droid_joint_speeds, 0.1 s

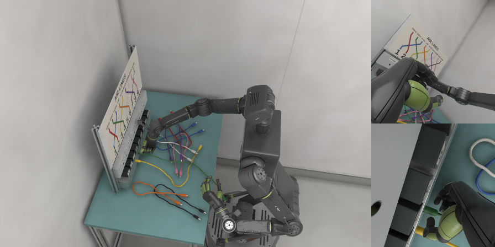R joints 67 12 -74 51 -116 61 -37, 665 -35 44, 38 73 -57, 2 -62 -78, 17, tips 17 24 107, 17 69 108, 6 44 74, -10 40 66, -21 39 59. L joints -48 14 29 135 143 -62 -31, 211 182 251, 8 -99 7, -86 -11 -51, 29, tips 15 -25 125, 21 -69 125, 4 -69 125, -12 -69 122, -27 -71 109. Torso joints 454. Base. Camera 154 1072 1746, 13 -63 -77, -98 -19 -2

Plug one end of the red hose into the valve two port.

[-0.06, 0.30, 0.31, 0.24, 0.51, 0.18, -0.09, 0.82, 0.000, 0.000, 0.000, 0.000, 0.000, 0.000, 0.000, 0.000, 0.000, 0.000, 0.000, 0.000, 0.000, 0.000, 0.000, 0.00, 0.00, 0.00, 0.00, 0.00, 0.00, 0.00, 0.70, 0.000, 0.000, 0.000, 0.000, 0.000, 0.000, 0.000, 0.000, 0.000, 0.000, 0.000, 0.000, 0.000, 0.000, 0.000, 0.000, 0.000, 0.000, 0.00]
